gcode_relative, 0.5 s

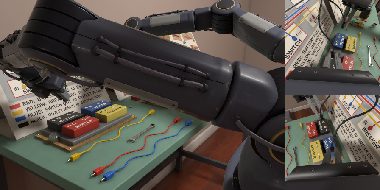R 675 -67 117, 16 60 -78, 97 -25 0, 11. L 676 108 115, 19 -70 -68, -96 -26 0, 11. Base. Camera 16 619 374, 56 -77 -30, -81 -58 0

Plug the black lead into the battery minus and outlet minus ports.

T1 G91 G1 X2.2 Y9.7 Z-22.5 A5.1 B-1.4 C-0.2 S0.0
T2 G91 G1 X2.1 Y-7.6 Z-22.9 A-6.2 B-2.1 C0.0 S0.0
